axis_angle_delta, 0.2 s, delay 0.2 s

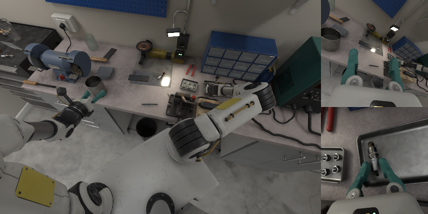R 318 -625 21, 49 -36 -79, -58 -81 1, 21. L 436 25 316, 64 -71 -29, -64 -70 32, 72. Camera -3 -37 814, 41 -25 -87, -52 -85 0

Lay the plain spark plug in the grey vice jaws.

right position: 0.0 0.0 0.0; rotation: 0.20 0.11 -0.97 0.5; gripper: 0.0
left position: 0.0 0.0 0.0; rotation: -0.63 -0.75 -0.21 0.1
